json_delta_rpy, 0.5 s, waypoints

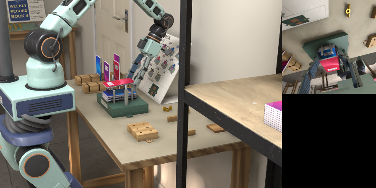R 450 106 126, -49 6 -87, -13 -99 1, 78. Camera -421 -1491 662, 47 82 -32, 87 -49 0

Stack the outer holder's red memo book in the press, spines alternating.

{"arm": {"position": {"x": 0.9, "y": -1.4, "z": -31.5}, "rotation": {"roll": 0.0, "pitch": -1.5, "yaw": 0.0}, "grip": 0.52}}
